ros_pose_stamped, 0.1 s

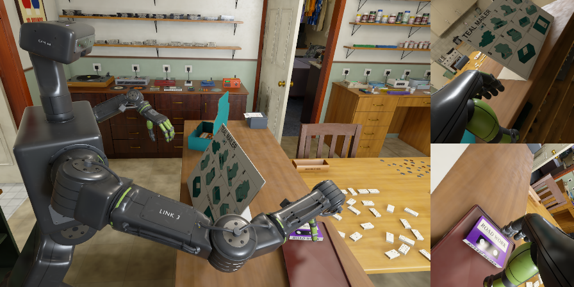R 643 -322 944, 17 -10 -98, 47 88 -1, 82, tips 15 -2 124, 21 95 127, 4 96 125, -12 97 122, -28 96 106. L 369 323 1023, 13 -21 -97, -51 82 -25, 72, tips 15 -3 124, 21 -90 125, 4 -90 125, -13 -91 122, -27 -92 108. Base. Camera 63 -725 1538, 44 78 -44, 88 -47 3
right_pose: {position: {x: 0.6426, y: -0.3220, z: 0.9437}, orientation: {x: 0.241, y: 0.965, z: -0.030, w: 0.095}}
right_gripper: {position: 0.0824}
right_thumb: {thumb_x: 0.0152, thumb_y: -0.0019, thumb_z: 0.1243}
right_index: {index_x: 0.0209, index_y: 0.0951, index_z: 0.1273}
right_middle: {middle_x: 0.0040, middle_y: 0.0960, middle_z: 0.1255}
right_ring: {ring_x: -0.0124, ring_y: 0.0967, ring_z: 0.1216}
right_little: {little_x: -0.0279, little_y: 0.0962, little_z: 0.1061}
left_pose: {position: {x: 0.3686, y: 0.3230, z: 1.0230}, orientation: {x: -0.272, y: 0.954, z: -0.122, w: 0.032}}
left_gripper: {position: 0.0721}
left_thumb: {thumb_x: 0.0151, thumb_y: -0.0031, thumb_z: 0.1245}
left_index: {index_x: 0.0211, index_y: -0.0902, index_z: 0.1254}
left_middle: {middle_x: 0.0037, middle_y: -0.0900, middle_z: 0.1248}
left_ring: {ring_x: -0.0129, ring_y: -0.0905, ring_z: 0.1216}
left_little: {little_x: -0.0273, little_y: -0.0922, little_z: 0.1081}
base: {forward: 0.0000, left: 0.0000, turn_left: 0.000}

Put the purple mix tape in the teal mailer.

right_pose: {position: {x: 0.6568, y: -0.2998, z: 0.9275}, orientation: {x: 0.262, y: 0.959, z: -0.033, w: 0.100}}
right_gripper: {position: 0.0799}
right_thumb: {thumb_x: 0.0152, thumb_y: 0.0031, thumb_z: 0.1252}
right_index: {index_x: 0.0210, index_y: 0.1011, index_z: 0.1252}
right_middle: {middle_x: 0.0040, middle_y: 0.0957, middle_z: 0.1255}
right_ring: {ring_x: -0.0125, ring_y: 0.0962, ring_z: 0.1216}
right_little: {little_x: -0.0286, little_y: 0.0971, little_z: 0.1061}
left_pose: {position: {x: 0.3687, y: 0.3236, z: 1.0226}, orientation: {x: -0.272, y: 0.954, z: -0.121, w: 0.032}}
left_thumb: {thumb_x: 0.0151, thumb_y: -0.0028, thumb_z: 0.1245}
left_index: {index_x: 0.0211, index_y: -0.0904, index_z: 0.1254}
left_middle: {middle_x: 0.0037, middle_y: -0.0899, middle_z: 0.1248}
left_ring: {ring_x: -0.0128, ring_y: -0.0903, ring_z: 0.1216}
left_little: {little_x: -0.0274, little_y: -0.0915, little_z: 0.1081}
base: {forward: 0.0001, left: 0.0001, turn_left: 0.000}
